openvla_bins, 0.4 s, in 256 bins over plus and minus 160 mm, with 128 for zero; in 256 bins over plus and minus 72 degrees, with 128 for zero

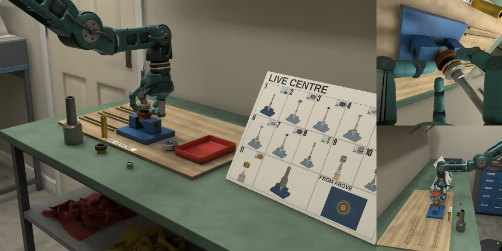R -120 -48 1533, -28 66 69, -47 -73 50, 44, tips 0 -14 136, 33 19 152, -34 19 153. Camera 552, -1 -95 -32

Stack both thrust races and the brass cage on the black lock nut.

124 128 135 128 128 128 77 128 128 128 128 128 128 128 128 128
